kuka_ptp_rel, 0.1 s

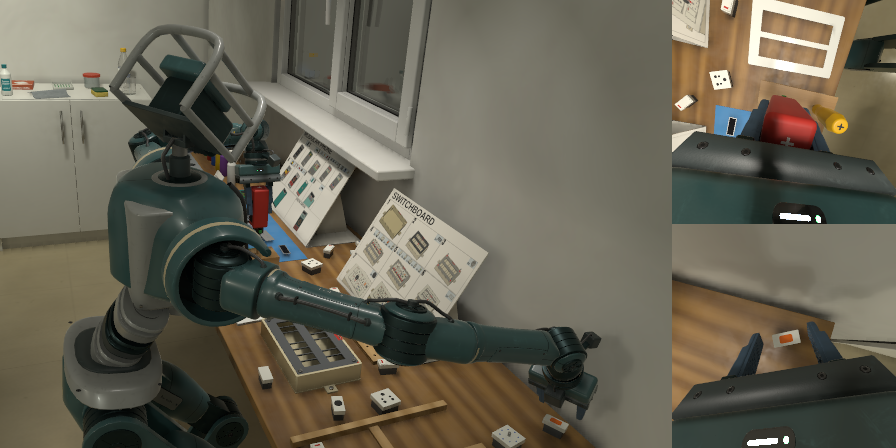R joints 86 46 -101 41 -60 53 -42, 667 -438 70, 47 24 -85, 46 -89 0, 62. L joints 132 94 -114 126 -69 97 126, 305 341 200, 0 -26 -97, -100 1 0, 42. Torso joints 271. Base. Camera -194 -1115 814, 41 83 -38, 91 -41 9

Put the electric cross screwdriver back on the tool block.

L: PTP_REL {A1 -0.93, A2 0.40, A3 -0.50, A4 0.40, A5 -0.97, A6 -1.03, A7 -0.35}
L: GRIP(25.0)
